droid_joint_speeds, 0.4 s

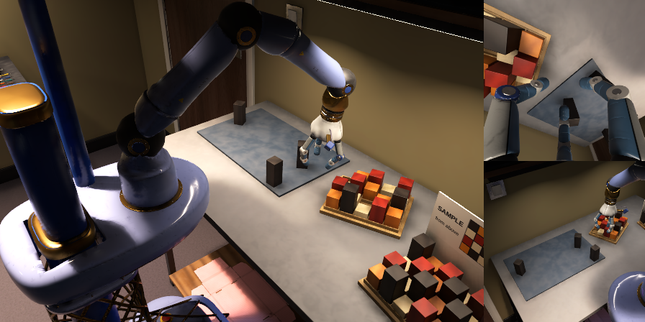R joints 31 39 14 92 -2 56 -125, 519 -144 140, -6 15 -99, -29 94 17, 56, tips 0 -36 147, 31 18 147, -32 18 146. Torso joints 566. Base. Camera -239 -808 817, 49 67 -57, 80 -60 -2

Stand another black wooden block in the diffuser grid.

[-0.58, -0.49, -0.18, 0.83, -0.07, -0.57, 0.92, 0.60, 0.000, 0.000, 0.000, 0.003, 0.003, 0.000, 0.000, 0.000, 0.000, 0.000, 0.000, 0.000, 0.000]
